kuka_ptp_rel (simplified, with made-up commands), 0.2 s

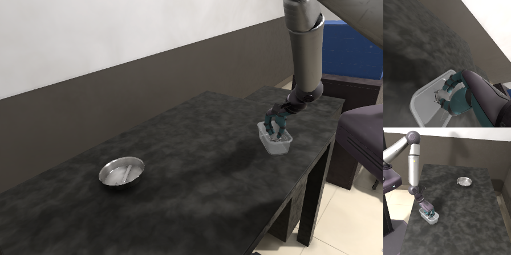R joints -67 58 -37 126 -19 -33 47, 414 211 48, 3 -6 -100, 90 43 0, 21, tips 16 30 124, 23 65 125, 6 67 126, -10 43 56, -22 42 51. Torso joints 718. Camera -364 513 537, 88 1 -48, -4 -99 -9

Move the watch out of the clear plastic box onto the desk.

PTP_REL {A1 0.01, A2 -4.22, A3 -0.65, A4 1.15, A5 -2.17, A6 2.41, A7 -0.31}
GRIP(6.8)
